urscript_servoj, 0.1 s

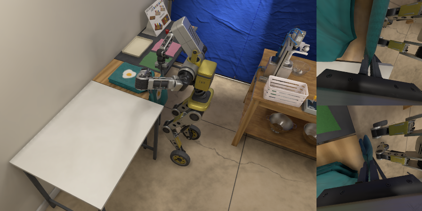R joints 106 33 -118 121 -75 62 -10, 314 -86 59, -18 11 -98, -98 2 18, 6. L joints 112 45 -126 123 -74 63 -23, 318 155 60, -18 -10 -98, -98 1 18, 7. Torso joints 358. Base. Camera -259 1431 1385, 25 -64 -73, -91 -40 4
servoj([1.8534, 0.5795, -2.0566, 2.1042, -1.3099, 1.0904, -0.1785]) # right
rq_move(240) # right
servoj([1.9618, 0.7795, -2.2029, 2.1549, -1.2923, 1.0994, -0.4013]) # left
rq_move(238) # left
set_torso([0.358])
set_base([0.000, 0.000, 0.0000])

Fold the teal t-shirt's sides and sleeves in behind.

servoj([1.8310, 0.5672, -2.0424, 2.0265, -1.2681, 1.1183, -0.2474]) # right
servoj([1.9353, 0.7600, -2.1865, 2.0731, -1.2479, 1.1260, -0.4679]) # left
rq_move(240) # left
